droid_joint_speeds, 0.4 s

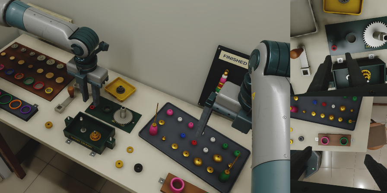R joints 143 58 -115 86 -64 113 -153, 524 -474 292, 0 0 -100, 0 -100 0, 128. L joints 113 16 -102 97 111 -82 84, 569 2 75, 0 0 -100, 12 -99 0, 34. Torso joints 559. Camera 136 -456 822, 57 32 -76, 55 -83 7

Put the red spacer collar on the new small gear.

[0.00, 0.00, 0.00, 0.00, 0.00, 0.00, 0.00, 0.00, -0.04, 0.02, -0.04, 0.00, -0.05, 0.04, -0.03, 0.74, -0.002]
